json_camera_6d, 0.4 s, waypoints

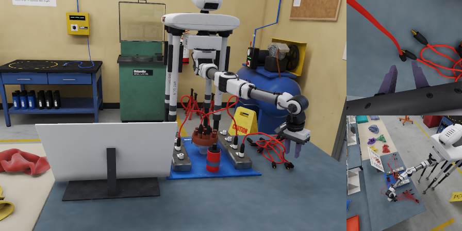R 502 157 1176, 11 89 45, -61 -30 73, 32. Base. Camera 605, 4 -94 -33
{"arm": {"position": [0.502, 0.157, 1.176], "rotation": [-0.782, 0.355, -0.512, -0.614, -0.297, 0.731], "gripper": 0.032}, "base": [0.000, 0.000, 0.000]}

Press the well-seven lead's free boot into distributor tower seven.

{"arm": {"position": [0.503, 0.179, 1.181], "rotation": [-0.795, 0.366, -0.484, -0.592, -0.293, 0.750], "gripper": 0.032}, "base": [0.000, 0.000, 0.000]}
